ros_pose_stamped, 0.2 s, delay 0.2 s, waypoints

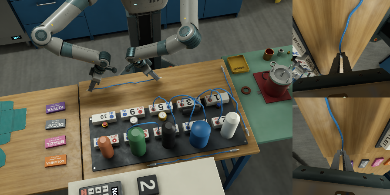R 423 -412 851, 4 -47 -88, 97 -19 15, 12. L 421 -7 852, 4 49 -87, -96 -24 -18, 11. Base. Camera 1499 -174 2326, -54 5 -84, 16 99 -5
right_pose: {position: {x: 0.4229, y: -0.4118, z: 0.8506}, orientation: {x: 0.760, y: 0.604, z: -0.132, w: 0.201}}
right_gripper: {position: 0.0118}
left_pose: {position: {x: 0.4210, y: -0.0067, z: 0.8518}, orientation: {x: -0.774, y: 0.580, z: 0.135, w: 0.215}}
left_gripper: {position: 0.0107}
base: {forward: 0.0000, left: 0.0000, turn_left: 0.000}

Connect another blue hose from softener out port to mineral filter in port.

right_pose: {position: {x: 0.4782, y: -0.4154, z: 0.8760}, orientation: {x: 0.838, y: 0.525, z: -0.006, w: 0.152}}
right_gripper: {position: 0.0000}
left_pose: {position: {x: 0.4776, y: -0.0423, z: 0.8797}, orientation: {x: -0.860, y: 0.476, z: 0.017, w: 0.181}}
left_gripper: {position: 0.0000}
base: {forward: -0.0006, left: -0.0007, turn_left: 0.000}
